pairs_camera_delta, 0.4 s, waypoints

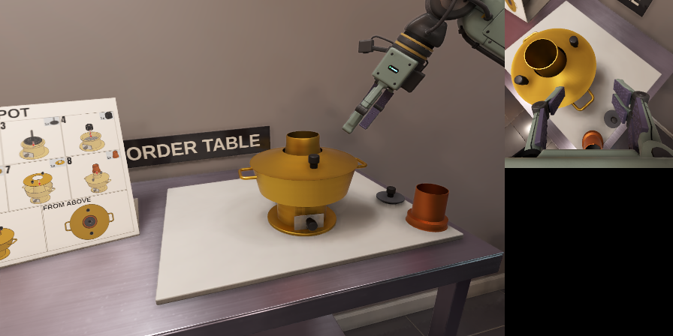R 215 -95 583, -41 72 55, 54 -29 79, 80. Camera 333, -5 -94 -34

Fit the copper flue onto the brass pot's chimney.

position x=+64 y=+52 z=-31 rotation rx=+3.0 ry=+23.1 rz=+9.2
